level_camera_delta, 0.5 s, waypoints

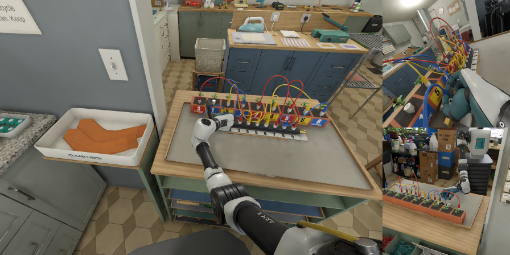R 174 559 634, 9 46 88, 100 -6 -7, 2, tips 17 34 107, 20 57 109, 6 45 62, -10 44 55, -22 42 50. Base. Head -13 45. Camera 644, 0 72 69, 100 0 0

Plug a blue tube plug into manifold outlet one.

R500500500500500500498t501509494i501488493m500500500r500500500l500500500 E500500
